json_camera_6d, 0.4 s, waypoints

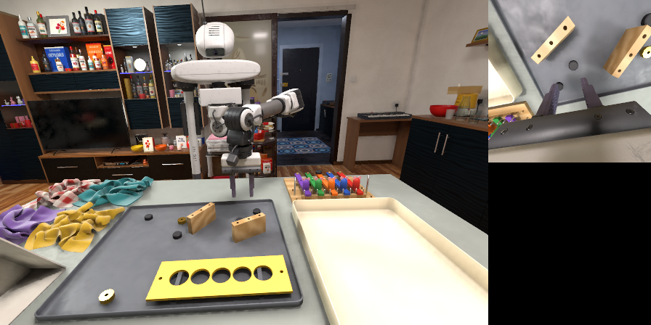R -5 92 675, 4 94 33, -100 3 2, 42. Base. Camera 411, -4 -94 -33
{"arm": {"position": [-0.005, 0.092, 0.675], "rotation": [-0.010, 0.328, -0.945, -0.999, 0.034, 0.022], "gripper": 0.042}, "base": [0.000, 0.000, 0.000]}

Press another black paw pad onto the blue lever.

{"arm": {"position": [-0.016, 0.120, 0.673], "rotation": [-0.003, 0.327, -0.945, -0.999, 0.037, 0.016], "gripper": 0.042}, "base": [0.000, 0.000, 0.000]}
